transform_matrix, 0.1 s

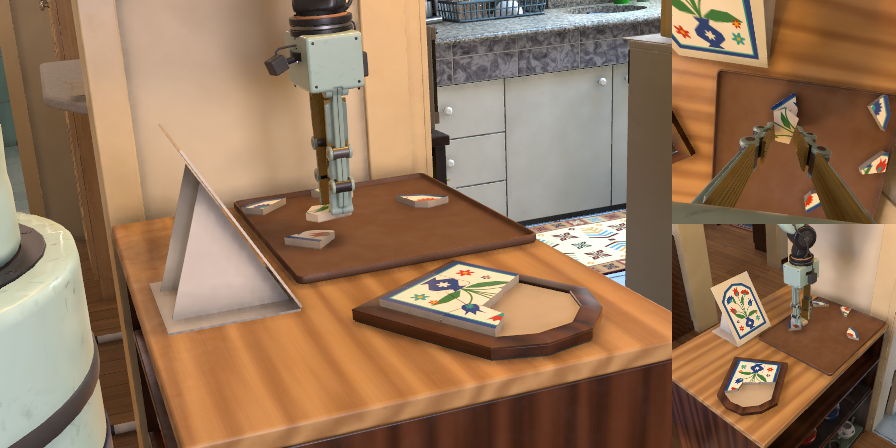R 514 788 76, 1 2 -100, -1 100 2, 40. Camera 151 -516 439, 25 92 -29, 95 -29 -7
matrix: -1.000 -0.012 0.012 0.514 -0.012 1.000 0.020 0.788 -0.012 0.020 -1.000 0.076; gripper: 0.040

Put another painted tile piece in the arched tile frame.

matrix: -0.990 -0.142 0.004 0.528 -0.142 0.990 0.004 0.730 -0.005 0.004 -1.000 0.080; gripper: 0.025
